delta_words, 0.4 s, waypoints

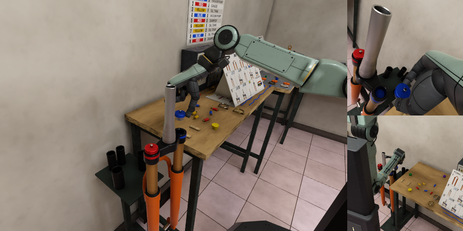R 32 287 555, -2 99 -13, -99 0 16, 18, tips 19 30 148, 20 81 149, 8 54 76, -13 51 67. Base. Camera 622, 2 48 88, 100 -3 0

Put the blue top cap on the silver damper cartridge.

R left 1 down 12 near 41 tipaway 0 close 15t501516496i502484496m500500500r500500500
